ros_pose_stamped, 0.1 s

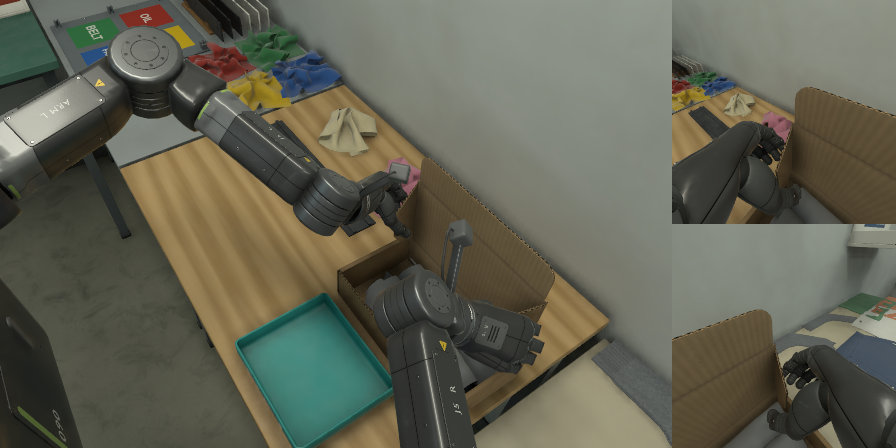R 608 -153 186, 50 31 -81, 52 -85 0, 45, tips 15 18 124, 21 79 126, 4 76 125, -12 77 121, -28 79 109. L 615 82 186, 49 -32 -81, -55 -83 0, 45, tips 15 -17 125, 21 -80 125, 4 -76 126, -12 -77 122, -28 -79 109. Base. Camera 204 -342 841, 36 55 -76, 84 -54 0
right_pose: {position: {x: 0.6082, y: -0.1526, z: 0.1863}, orientation: {x: -0.916, y: -0.258, z: -0.295, w: 0.085}}
right_gripper: {position: 0.0451}
right_thumb: {thumb_x: 0.0149, thumb_y: 0.0176, thumb_z: 0.1238}
right_index: {index_x: 0.0210, index_y: 0.0789, index_z: 0.1258}
right_middle: {middle_x: 0.0040, middle_y: 0.0765, middle_z: 0.1255}
right_ring: {ring_x: -0.0121, ring_y: 0.0767, ring_z: 0.1212}
right_little: {little_x: -0.0278, little_y: 0.0791, little_z: 0.1094}
left_pose: {position: {x: 0.6152, y: 0.0825, z: 0.1859}, orientation: {x: 0.910, y: -0.276, z: 0.295, w: 0.087}}
left_gripper: {position: 0.0455}
left_thumb: {thumb_x: 0.0148, thumb_y: -0.0173, thumb_z: 0.1246}
left_index: {index_x: 0.0205, index_y: -0.0796, index_z: 0.1251}
left_middle: {middle_x: 0.0039, middle_y: -0.0759, middle_z: 0.1256}
left_ring: {ring_x: -0.0125, ring_y: -0.0770, ring_z: 0.1217}
left_little: {little_x: -0.0276, little_y: -0.0790, little_z: 0.1093}
base: {forward: 0.0000, left: 0.0000, turn_left: 0.000}

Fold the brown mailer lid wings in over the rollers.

right_pose: {position: {x: 0.6091, y: -0.1438, z: 0.1860}, orientation: {x: -0.915, y: -0.260, z: -0.295, w: 0.087}}
right_gripper: {position: 0.0410}
right_thumb: {thumb_x: 0.0150, thumb_y: 0.0176, thumb_z: 0.1239}
right_index: {index_x: 0.0210, index_y: 0.0709, index_z: 0.1249}
right_middle: {middle_x: 0.0040, middle_y: 0.0767, middle_z: 0.1254}
right_ring: {ring_x: -0.0121, ring_y: 0.0768, ring_z: 0.1211}
right_little: {little_x: -0.0279, little_y: 0.0793, little_z: 0.1093}
left_pose: {position: {x: 0.6157, y: 0.0731, z: 0.1857}, orientation: {x: 0.909, y: -0.280, z: 0.295, w: 0.089}}
left_gripper: {position: 0.0405}
left_thumb: {thumb_x: 0.0149, thumb_y: -0.0172, thumb_z: 0.1246}
left_index: {index_x: 0.0214, index_y: -0.0701, index_z: 0.1242}
left_middle: {middle_x: 0.0039, middle_y: -0.0758, middle_z: 0.1258}
left_ring: {ring_x: -0.0124, ring_y: -0.0769, ring_z: 0.1217}
left_little: {little_x: -0.0274, little_y: -0.0794, little_z: 0.1094}
